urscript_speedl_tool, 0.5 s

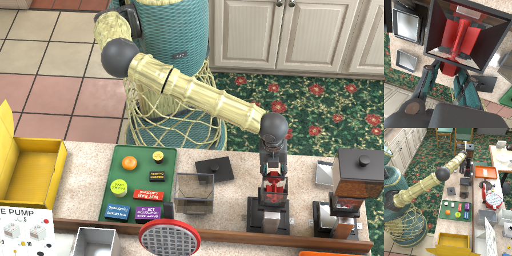R 219 1359 831, 11 99 -2, -99 11 10, 42. Camera 1555, -2 80 60, 100 3 0

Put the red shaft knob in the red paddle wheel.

speedl(in_tool([0.024, 0.001, 0.000, 0.00, 0.01, 0.00]), a=5)
rq_move(180)
